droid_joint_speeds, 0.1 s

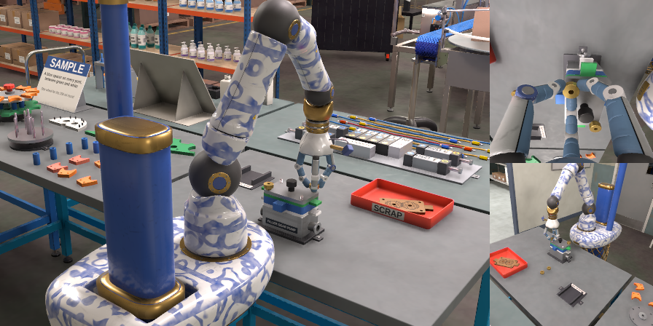R joints 40 18 42 121 -17 46 -140, 431 -20 139, 0 0 -100, -89 46 0, 20, tips 0 -18 146, 16 9 147, -15 9 146. Torso joints 579. Base. Camera -877 -813 784, 73 58 -36, 62 -79 1

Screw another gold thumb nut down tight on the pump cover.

[-0.03, 0.04, -0.03, 0.02, -0.04, -0.05, 0.04, 0.97, 0.000, 0.000, 0.000, 0.000, 0.000, 0.000, 0.000, 0.000, 0.000, 0.000, 0.000, 0.000, 0.00]
